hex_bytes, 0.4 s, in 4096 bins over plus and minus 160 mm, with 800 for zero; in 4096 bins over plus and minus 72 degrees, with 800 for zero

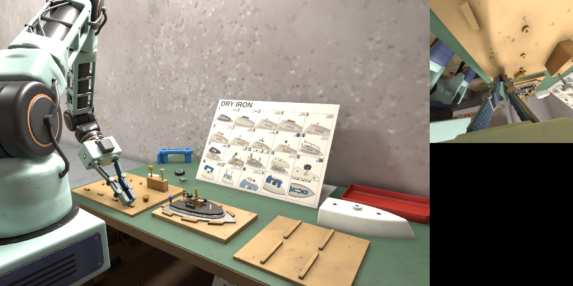R -249 328 772, 56 72 -42, 60 0 80, 9. Base. Camera 1204, 0 23 97, 100 2 0

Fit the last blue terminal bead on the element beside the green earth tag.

80F8028108037EF802FF6800800800
